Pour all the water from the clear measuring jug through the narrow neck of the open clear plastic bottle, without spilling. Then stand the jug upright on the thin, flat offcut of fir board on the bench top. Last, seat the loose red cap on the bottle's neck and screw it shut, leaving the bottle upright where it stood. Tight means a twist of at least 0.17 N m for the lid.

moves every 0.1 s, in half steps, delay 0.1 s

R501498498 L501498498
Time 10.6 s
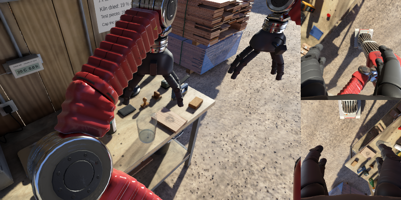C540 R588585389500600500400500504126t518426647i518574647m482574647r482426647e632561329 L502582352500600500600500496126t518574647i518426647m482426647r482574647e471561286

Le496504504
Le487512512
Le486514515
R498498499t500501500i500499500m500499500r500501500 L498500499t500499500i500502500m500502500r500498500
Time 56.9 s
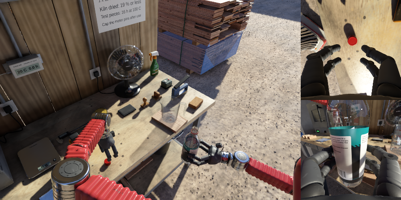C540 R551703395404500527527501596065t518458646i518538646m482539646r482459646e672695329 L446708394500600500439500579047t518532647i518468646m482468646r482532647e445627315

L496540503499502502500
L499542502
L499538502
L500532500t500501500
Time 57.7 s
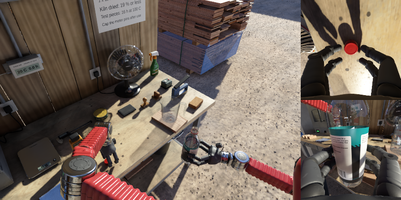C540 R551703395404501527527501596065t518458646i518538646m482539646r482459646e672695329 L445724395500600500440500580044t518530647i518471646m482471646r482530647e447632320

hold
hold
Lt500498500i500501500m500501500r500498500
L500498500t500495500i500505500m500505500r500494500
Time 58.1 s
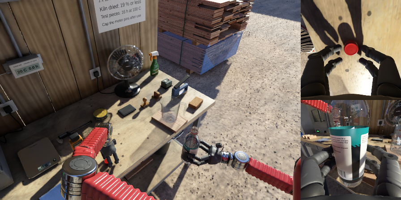C540 R551703395404500527527501596065t518458646i518538646m482539646r482459646e672695329 L445725395500600500440500580044t518530647i518471646m482471646r482530647e447632320

Lt500491500i500508500m500508500r500491500
Lt500489500i500511500m500511500r500489500
Lt500489500i500512500m500512500r500489500
Lt500497498i500505498m500504498r500495498
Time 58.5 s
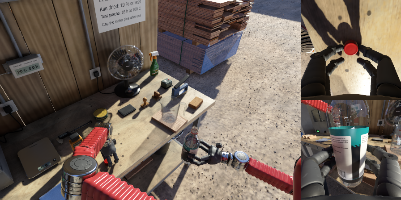C540 R551703395404500527527501596065t518458646i518538646m482539646r482459646e672695329 L445725395500600500440500580030t518522647i518476647m482479646r482520647e448632320

Lt500491496i500515494m500509496r500489495
Lt500485493i500524489m500516492r500483491
Lt500483493i500524490m500516493r500483492
L501498498t500480493i500526490m500514494r500487494
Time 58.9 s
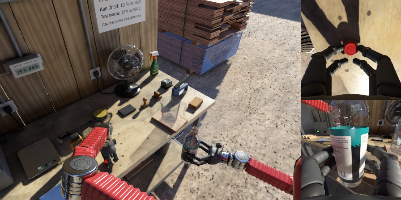C540 R551703395404500527527501596065t518458646i518538646m482539646r482459646e672695329 L445725395500600500440500580029t518522647i518478646m482489643r482509643e448632320

Lm500509497r500491497
hold
hold
hold
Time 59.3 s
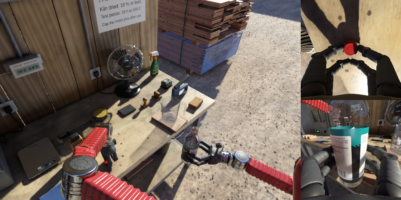C540 R551703395404500527527501596065t518458646i518538646m482539646r482459646e672695329 L445725395500600500440500580028t518521647i518477646m482493642r482505641e448632320

L500488500
L501476498
L503462499502496501500e495482493
L507448499502490501500
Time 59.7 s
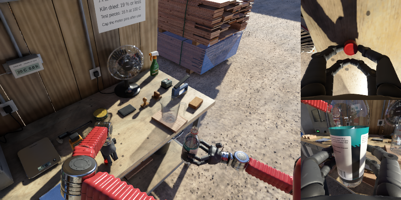C540 R551703395404500527527501596065t518458646i518538646m482539646r482459646e672695329 L445723395500600500440500580028t518521647i518477646m482493642r482505642e447631320

L515434501500478500500
L524426501498464499500
L534422504500450500500
L542422505500438500500
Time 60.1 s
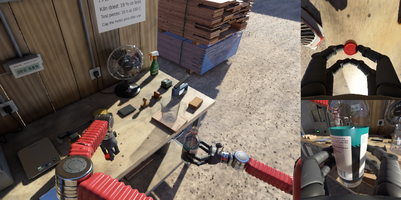C540 R551703395404500527527501596065t518458646i518538646m482539646r482459646e672695329 L449710396499600500427500569028t518521647i518477646m482493642r482505642e446627317

L544422506501432498500
L546420507501430498500e504472504
L547424505500430500500
L551422505500428500500
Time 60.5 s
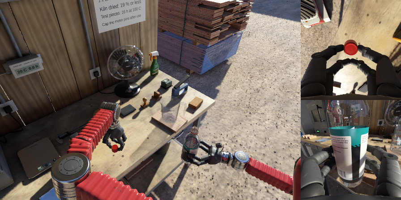C540 R551703395404500527527501596065t518458646i518538646m482539646r482459646e672695329 L458693397500600501403499526028t518521647i518477646m482493642r482505642e446622316

L554426505498428499500
L557430502499430497500
L570434499501428498500
L578442496500428500500e515470519
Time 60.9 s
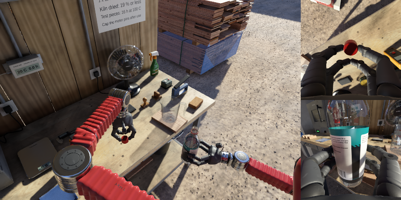C540 R551703395404500527527501596065t518458646i518538646m482539646r482459646e672695329 L470677399500600500404500472028t518521647i518477646m482493642r482505642e448617319

L584448493500430500500e518468522
L590452489500430500500e520470523
L593452488500428500500e524470528
L592452490499430497500e528468530
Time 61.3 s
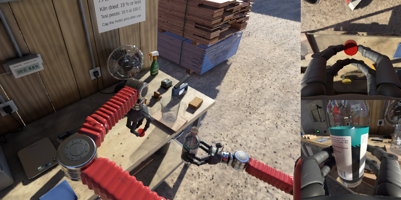C540 R551703395404500527527501596065t518458646i518538646m482539646r482459646e672695328 L488666397499600501432500427028t518521647i518477646m482493642r482505642e452611324

L592452490499430497500e532462530
L593452488501428498500
L589458488500428500500
L579464490500428500500
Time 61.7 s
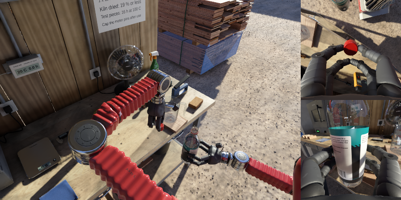C540 R551703395404500527527501596065t518458646i518538646m482539646r482459646e672695329 L511654395500600500486500401028t518521647i518477646m482493642r482505642e461601332

L570472490501428498500
L559480489501428498500e530468515
L549488491500428500500
L545492491501430498500
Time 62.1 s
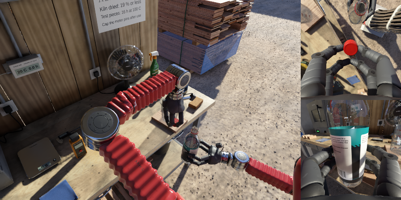C540 R551703395404500527527501596065t518458646i518538646m482539646r482459646e672695329 L525650394499600500533500406028t518521647i518477646m482493642r482505642e467596336

L542496492501430498500
L542496492501430498500e526478511
L542494492500430500500e528472507
L543494490500430500500
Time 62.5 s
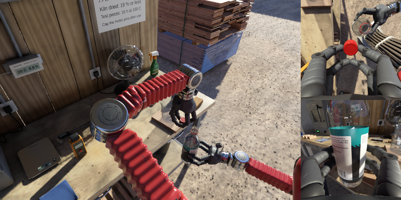C540 R551703395404500527527501596065t518458646i518538646m482539646r482459646e672695329 L534649392500600500577500436028t518521647i518477646m482493642r482505642e472591339

L540498491501432498500
L537502494501438498500
L534508495500444500500
L531512496500454500500e527484509
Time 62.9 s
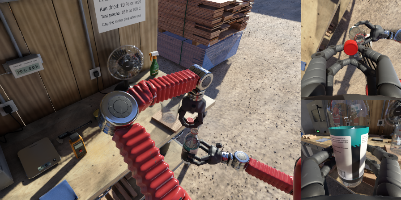C540 R551703395404500527527501596065t518458646i518538646m482539646r482459646e672695329 L543649391500600500598500481028t518521647i518477646m482493642r482505642e478586341

L524514496500464500500
L517514497500474500500
L511512496501484498500
L508506497501490498500
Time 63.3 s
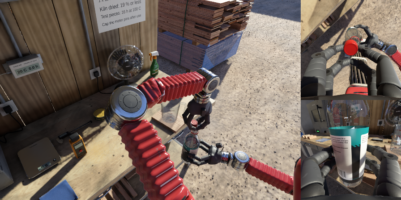C540 R551703395404500527527501596065t518458646i518538646m482539646r482459646e672695329 L549653391500600500600500509028t518521647i518477646m482493642r482505642e483584343

L504502497
L501498498
hold
hold
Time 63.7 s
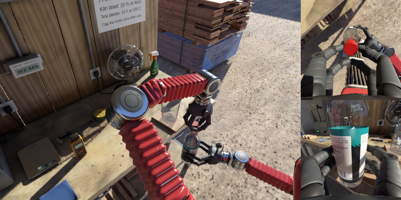C540 R551703395404500527527501596065t518458646i518538646m482539646r482459646e672695329 L550654391500600500599500514028t518521647i518477646m482493642r482505642e483584343

L504500500
L509502500499500502500
L509502500
L504502500
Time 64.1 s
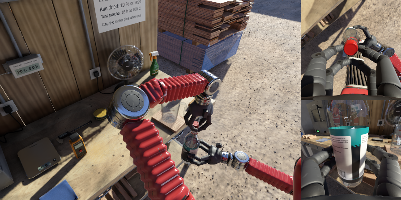C540 R551703395404500527527501596065t518458646i518538646m482539646r482459646e672695329 L551655391500600500599500514028t518521647i518477646m482493642r482505642e485584344

L501502498
hold
L501496498
hold
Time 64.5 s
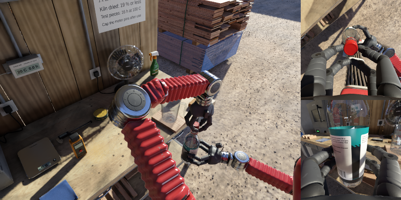C540 R551703395404500527527501596065t518458646i518538646m482539646r482459646e672695329 L551656391500600500599501514028t518521647i518477646m482493642r482505642e485585345

hold
L501498498
L501500498
L501500498
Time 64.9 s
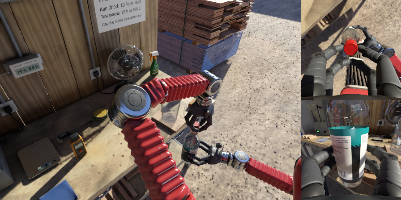C540 R551703395404500527527501596065t518458646i518538646m482539646r482459646e672695329 L552655391500600500599500514028t518521647i518477646m482493642r482505642e485585345

L501500498
L501500498
L501500498
hold
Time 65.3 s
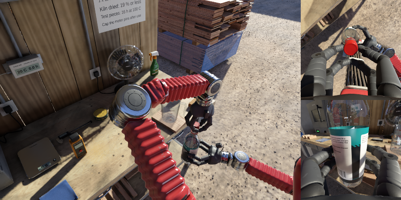C540 R551703395404500527527501596065t518458646i518538646m482539646r482459646e672695329 L552656391500600500599500514028t518521647i518477646m482493642r482505642e485585345

L498498499
L498498499
hold
L499500497
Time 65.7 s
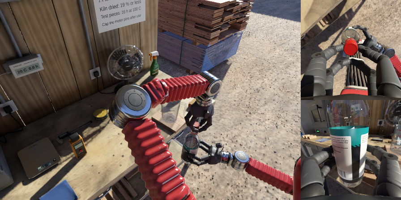C540 R551703395404500527527501596065t518458646i518538646m482539646r482459646e672695329 L552656392500600500599500514028t518521647i518477646m482493642r482505642e485585345

L500500496
hold
hold
L502498496
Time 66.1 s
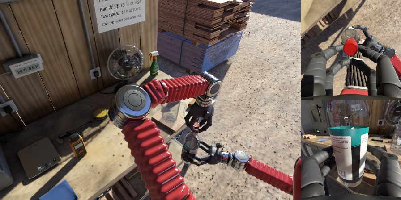C540 R551703395404500527527501596065t518458646i518538646m482539646r482459646e672695329 L552657391500600500599500514028t518521647i518477646m482493642r482505642e485585345

L504498497
L503498499
L502498501
L500500500
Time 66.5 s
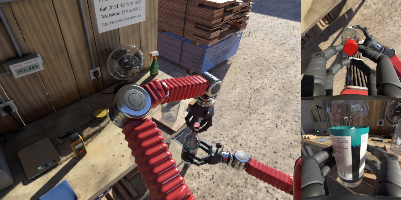C540 R551703395404500527527501596065t518458646i518538646m482539646r482459646e672695329 L552657391500600500599500514028t518521647i518477646m482493642r482505642e485585345

L496504498
L497506496
L499508497
L499508497
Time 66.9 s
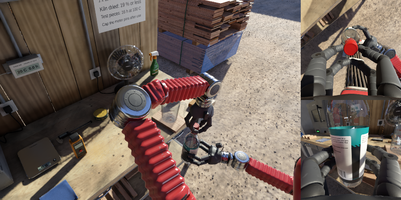C540 R551703395404500527527501596065t518458646i518538646m482539646r482459646e672695329 L552658391500600500599500514028t518521647i518477646m482493642r482505642e485586346

L499506497
L499502497
L501500498
hold
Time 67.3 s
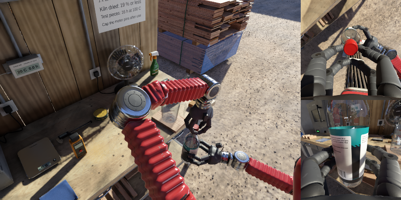C540 R551703395404501527527501596065t518458646i518538646m482539646r482459646e672695329 L552660391500600500599500514028t518521647i518477646m482493642r482505642e485587346

hold
hold
hold
hold
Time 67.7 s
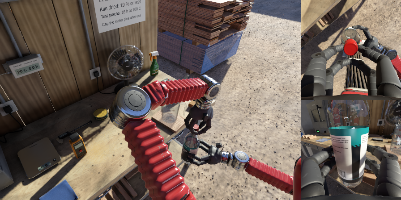C540 R551703395404501527527502596065t518458646i518538646m482539646r482459646e672695329 L552660391500600500599500514028t518521647i518477646m482493642r482505642e485587346

L499498497500504500500t500478491i500531487m500513493r500488493
L499500497500512500500t500473487i500538481m500520488r500481488
L495500497500534500500t500472486i500539480m500521487r500480487
L489498499500560500500e487510498
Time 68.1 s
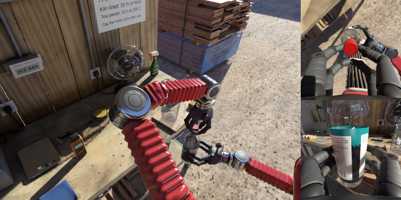C540 R551703395404500527527502596065t518458646i518539646m482539646r482459646e672695329 L552661391499600500600501507027t518521646i518477646m482494641r482504641e484588346

R499498497503500499500 L487498500500580500500e485514499
L487498503500590500500t500473487e484520501
L488498505500592500500e485524504
L487496507500594500500e486520502
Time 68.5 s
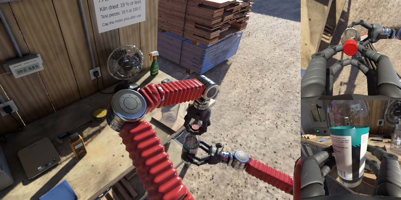C540 R551703395404501527527501596065t518458646i518539646m482539646r482459646e672695329 L549661392499600500590500456027t518520646i518477646m482494641r482504641e482590346

L489496508501592498500e489518504
L493498510500594500500e493520505
L495498511502592501500e496520507
L498498513502594501500e498518508
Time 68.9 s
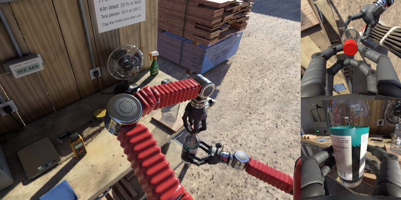C540 R551703395404501527527501596065t519458646i518539646m482539646r482459646e672695329 L547661394500600500539500408027t518520646i518477646m482494641r482504641e480595347

L500496513500592500500e502518510
L501496512500594500500e504514509
L504496511500594500500
L508498511500596500500
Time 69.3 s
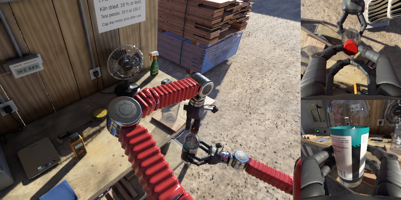C540 R551703395404501527527501596064t519458646i518539646m482539646r482459646e672695329 L547661397500600500470500405027t518520646i518477646m482494641r482504641e480599349

L509498509501592498500
L512496508501594498500e509508509
L513496506502592501500
L514496503502592501500
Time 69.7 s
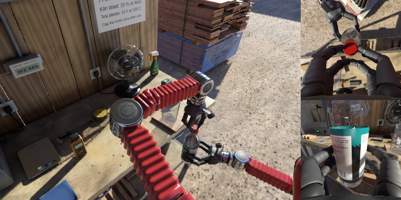C540 R551703395404501527527501596064t519458646i518539646m482539646r482459646e672695329 L548661399501600500414501448027t519520646i518477646m482494641r482504641e481602351

L513498502500594500500
L513498500500594500500e507512508
L515498496500594500500e508506506
L514496494500594500500e506506505
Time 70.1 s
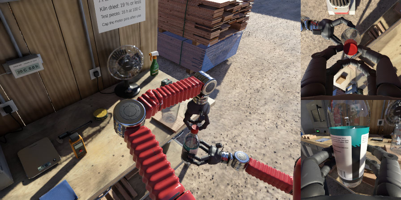C540 R551703395404501527527501596064t519458646i518539646m482539646r482459646e672695329 L552661400500600500403500525027t519520646i518477646m482494641r482504641e484605354

L512496490500594500500e504512506
L510498489500592500500e504512506
L507498490500580500500e501508503
L507496490500566500500e503508504
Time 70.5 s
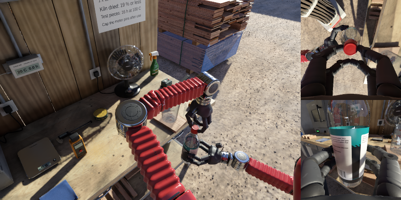C540 R551703395404501527527501596064t519458646i518539646m482539646r482459646e672695329 L554661399500600500436500577027t519520646i518477646m482494641r482504641e485607355

L504496491500552500500e500502500
L502498492500542500500
L501498494500536500500
L501496494500536500500
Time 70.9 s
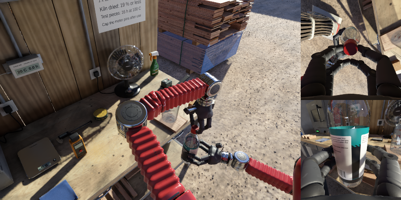C540 R551703395404501527527501596064t519458646i518539646m482539646r482459646e672695329 L555661397500600500472500596027t519520646i518477646m482494641r482504641e485608355

L502496492500536500500
L502496492500536500500
L501498494500538500500
L499498493500536500500
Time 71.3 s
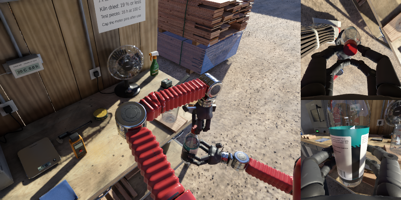C540 R551703395404501528528501596064t519458646i518539646m482539646r482459646e672695328 L555661396500600499502501600027t519520646i518477646m482494641r482504641e484609355

L499496493500536500500
L499496493500536500500e496500498
L501496494500530500500
L500496496502522501500
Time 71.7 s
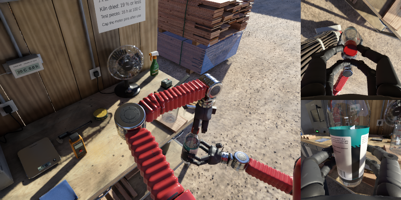C540 R551703395404500528528501596064t519458646i518539646m482539646r482459646e672695328 L555661395500600499524501597026t520519646i518477646m482494641r482504641e484610355

L500498496502514501500t498474488i501540480
hold
L501496498
hold
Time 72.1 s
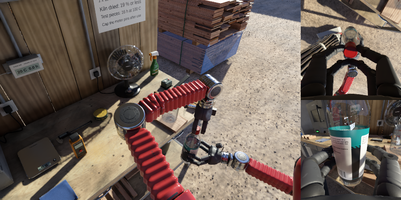C540 R551703395404500528528501596064t518458646i518538646m482539646r482459646e672696328 L555662394500600500534500594023t519518645i518479646m482494641r482504641e484610355

Lt500481492i501530486m500516491r500485491
Lt500493498i500511497m500506498r500495498
Lt500501500i500500501m500500501r500500501
Li500499500m500499500r500501500
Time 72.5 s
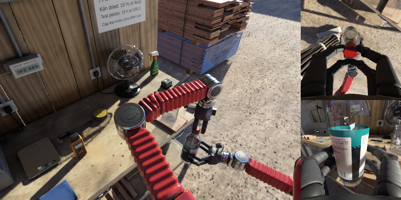C540 R552703395404500527527501596064t519458646i518538646m482539646r482459646e672696328 L555661394500600500534500594024t519519646i518479646m482494642r482505641e484610355

Lt500500499
Lt500500499i500501499m500499499r500500499
Lt500503500i500499500m500498500r500502500
Lt500508500i500495499m500489502r500511502
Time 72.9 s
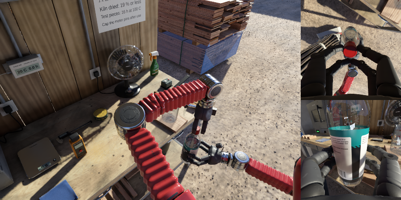C540 R551703395404500527527501596064t518458646i518538646m482539646r482459646e672696328 L555661395500600500534500594029t519520646i518475647m482492642r482506641e484610355

Lt499511501i500491500m500483504r500519504
Lt500507501i500491500m500483504r500519504
Li500494500m500488503r500514503
Li500499500m500493501
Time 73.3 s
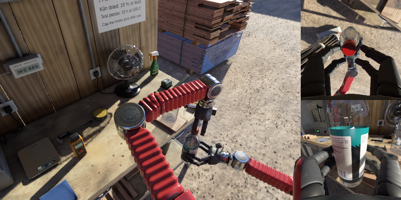C540 R551703395404500527527501596064t518458646i518538646m482539646r482459646e672695328 L555661395500600500535500594046t518530646i518468647m482478645r482521645e484610355

Li500503500r500504501
Li500504500
Lm500499500
Li500502500m500499500r500501500
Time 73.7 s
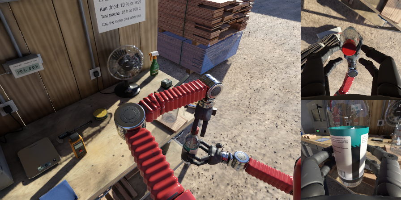C540 R551703395404501527527500596064t518458646i518538646m482539646r482459646e672695329 L555661395500600500535500594046t519530647i518468647m482471646r482529647e484610355

hold
L499498497
L492498498
L483498498
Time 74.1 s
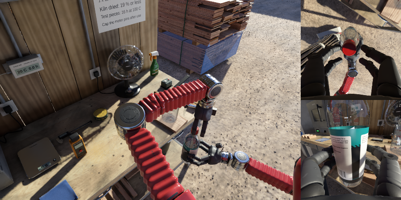C540 R551703395404501527527500596064t518458646i518538646m482539646r482459646e672695329 L555661394500600500535500594045t519530647i518470647m482470647r482530647e483610355

L479496498
L479496501
R501496498 L488496501
hold
